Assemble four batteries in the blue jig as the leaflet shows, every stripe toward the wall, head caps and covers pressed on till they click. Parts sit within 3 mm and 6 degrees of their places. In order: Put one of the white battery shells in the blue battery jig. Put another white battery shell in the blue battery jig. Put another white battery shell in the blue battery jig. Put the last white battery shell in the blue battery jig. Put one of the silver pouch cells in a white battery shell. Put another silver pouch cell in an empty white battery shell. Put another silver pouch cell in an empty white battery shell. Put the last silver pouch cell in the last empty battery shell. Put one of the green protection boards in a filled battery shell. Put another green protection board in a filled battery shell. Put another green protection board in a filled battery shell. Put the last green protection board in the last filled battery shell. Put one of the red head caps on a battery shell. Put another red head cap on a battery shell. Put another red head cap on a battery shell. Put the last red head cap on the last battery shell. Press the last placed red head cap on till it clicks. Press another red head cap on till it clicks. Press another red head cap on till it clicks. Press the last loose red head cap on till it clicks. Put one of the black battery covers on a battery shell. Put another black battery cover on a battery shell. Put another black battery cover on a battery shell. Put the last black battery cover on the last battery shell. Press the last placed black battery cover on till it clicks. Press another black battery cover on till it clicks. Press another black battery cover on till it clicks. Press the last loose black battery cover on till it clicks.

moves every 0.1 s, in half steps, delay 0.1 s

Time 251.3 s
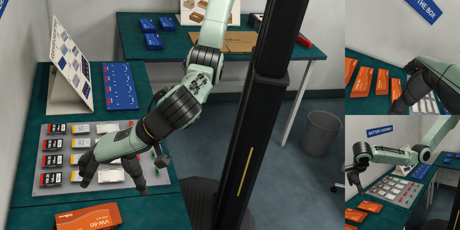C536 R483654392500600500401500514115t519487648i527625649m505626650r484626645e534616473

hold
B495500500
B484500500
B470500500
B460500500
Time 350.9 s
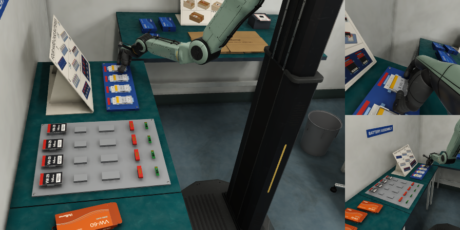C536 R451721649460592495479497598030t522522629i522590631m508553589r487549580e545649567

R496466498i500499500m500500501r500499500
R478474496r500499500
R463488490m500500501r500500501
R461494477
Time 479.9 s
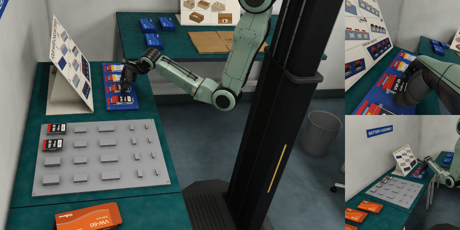C536 R462720603465594494478498598036t521518649i520594650m508552581r487549572e570683542

Rt498493500m500500506
Rt498495500m500500504r500500503
Rr500500502
Rt498498500
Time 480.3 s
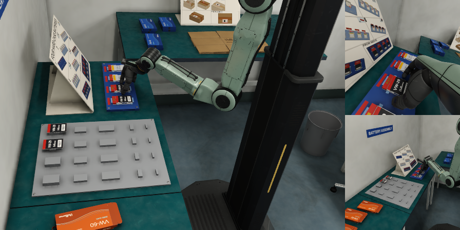C536 R462720603465594494478498598046t520510649i520598650m508552589r487548579e570683542

Rt498499500
Rt498500500
Rt498501500
R499502498
R499492498t498502500
R499478498t499501500i500499500
R499466488i500500499
R500464476t501504500i500496500m500500499r500500499
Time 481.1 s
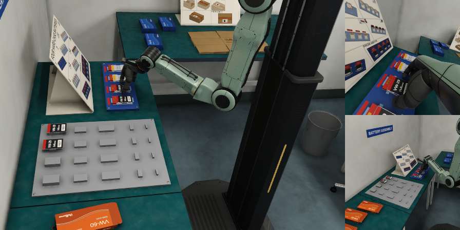C536 R462717602465594494478498598045t518512649i520598650m508552589r487548580e569683542

R499472451499500498500t501501500i500499500m500500501r499500500
R499480427r500500501
R498488405500500497500t501501500r500500501
R499494392
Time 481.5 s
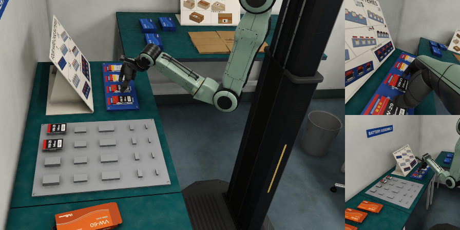C536 R462711592466594494478498598042t519513649i520596650m508552590r486548580e571683540

R498498388499498498500t500502500
R498502388498498497500
R497502394499500496500
R494502400
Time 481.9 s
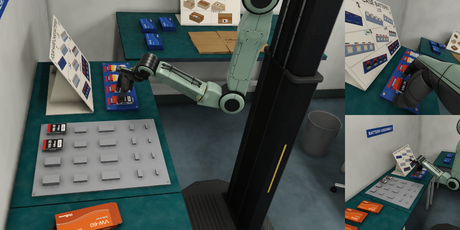C536 R462711568467594495478498598041t519515649i520597650m508552590r487548580e574683539

R489502407498500497500
R481502410
R471500412498498497500
R462500414498498494500
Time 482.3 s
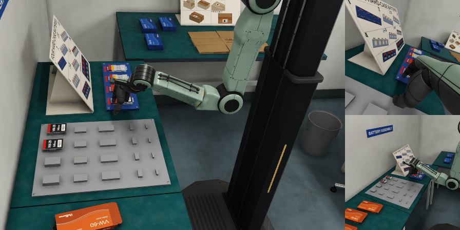C536 R460711547468595496479497598041t519515649i520597650m508552590r487548580e569683537

R452500421
R446500426498500497500
R438500431
R430498437499500498500
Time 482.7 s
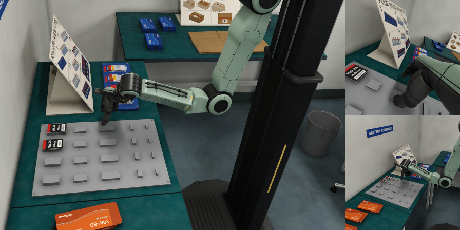C536 R450711530471596495479498598041t519515649i520597650m508552590r487548580e556681531

R423498438499500496500
R416498432
R414500432
R419502435499500498500
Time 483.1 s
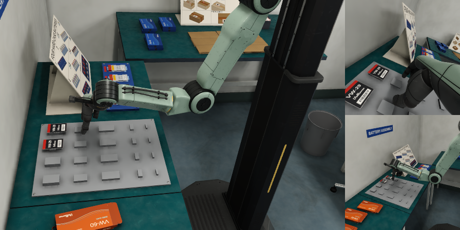C536 R434711515474596496479499598041t519515649i520597650m508552590r487548580e537674522

R427504440
R435508448
R445512458
R462516471
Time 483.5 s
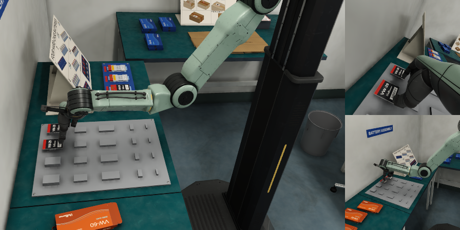C536 R417712502475597496479499598041t519515649i520597650m508552590r487548580e520662512

R481518484
R494512495
hold
hold
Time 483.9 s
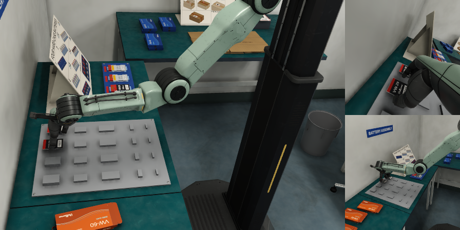C536 R412715497475597496479499598041t519515649i520597650m508552590r487548580e514656508

hold
R500512500499498498500
R503524500
R503526500
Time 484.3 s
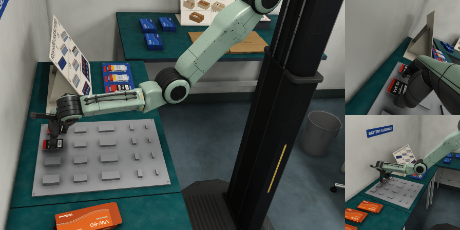C536 R412716497475597495479500598041t519515649i520597650m508552590r487548580e514656508

R501524502
hold
R500504500
hold
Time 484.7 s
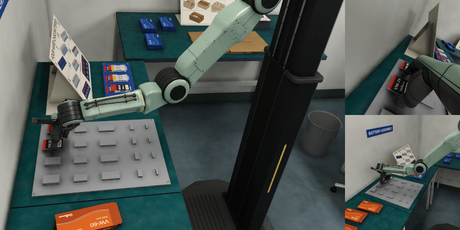C536 R412721498475597495478500598041t519515649i520597650m508552590r487548580e514656509

Rt500502500i500498500
Rt500505500i500495500
Rt500508500i500492500
Rt500510500i500495500
Rt500504500i500495500
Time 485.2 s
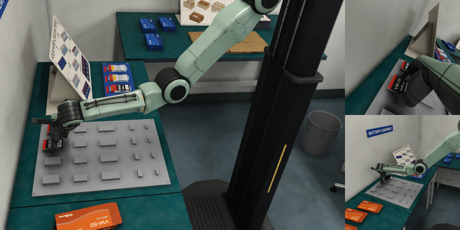C536 R412721498475597495478500598034t519519649i520592650m508552590r487548580e514656509

Rt500501500i500497500m500500499r500500499
Rt501502499i501494499m500500496r500500497
Rr500500496
Rt500506499i500494499m500500496r500500496
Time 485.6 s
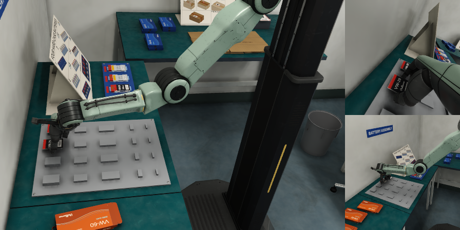C536 R412721498475597495478500598032t519520649i520590650m508552589r487548579e514656509

Rm500500496r500500496
Rm500500496r500500497
R500496500m500500496r500501497
R500486500
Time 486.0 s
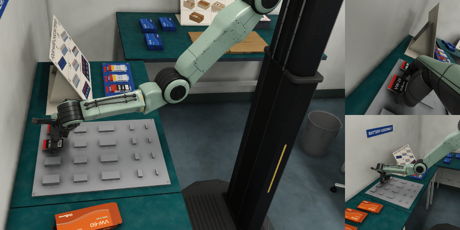C536 R412721498475597495478500598032t519520648i519589650m508552583r487548574e514656509

R501474502
R507466507
R518466514m500501499r500501499
R534472527
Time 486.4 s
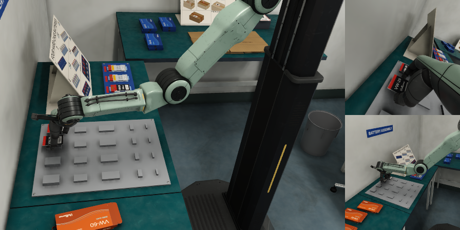C536 R413716498475597494478500598032t519520648i519589650m508552581r487549572e515657509

R548478539
R564486550500500503500
R574492558
R581498565
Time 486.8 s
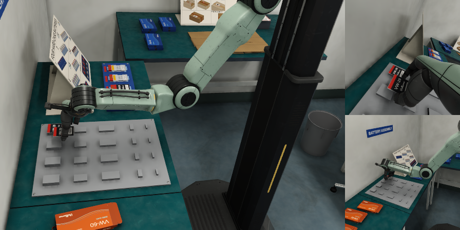C536 R423711506474596494478500598032t519520648i519589650m508553580r487550571e526667516

R584502568500500500500
R584504568501500502500
R580502566
R570502563501500502500
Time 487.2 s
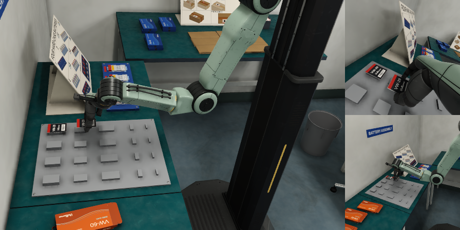C536 R441710520473596493478500597032t519520648i519589650m508553580r487550571e545677526

R560502563
R550502565
R542502568501502502500
R534500571
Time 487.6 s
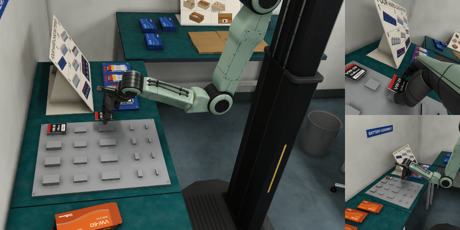C536 R454711534472596493477500597032t519520648i519589650m508553580r487550571e560682533

R528500576501500502500
R519500580
R511500583500500503500
R501500590
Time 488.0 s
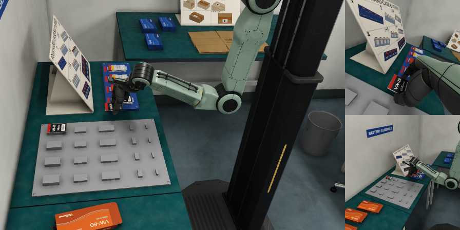C536 R460711551470595493477500597032t519520648i519589650m508553580r487550571e569683538

R497502598
R495500605502500503500
R494500608
R495500610502502503500
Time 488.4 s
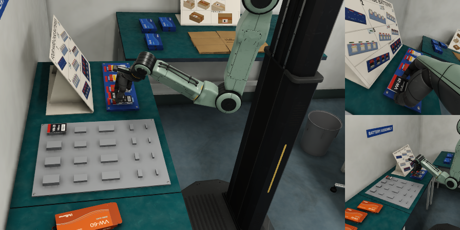C536 R460711575469595492477500597032t519520648i519589650m508553580r487550571e570683540

R494500611501502504500
R493498609
R493498609
R494502608502502503500
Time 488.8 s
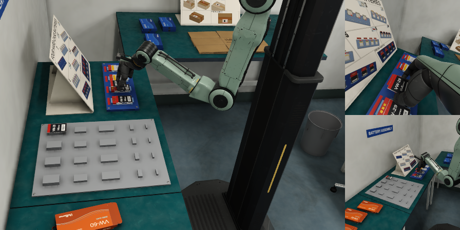C536 R459711596467594492477501597032t519520648i519589650m508553580r487550571e565682543

R495506605
R496512590
R496518572
R497522547
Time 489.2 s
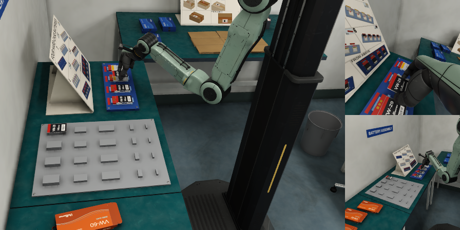C536 R457712619466594492477500597032t519520648i519590650m508553580r487550571e558681550

R498524524501500502500
R497516510
hold
hold
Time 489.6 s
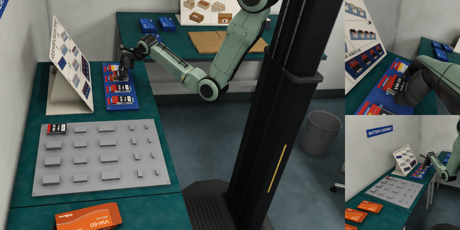C536 R457717626465593492477500597032t519520648i519590650m508553580r487550571e557680553

hold
R499506498
R499510498503500500500
R499512498
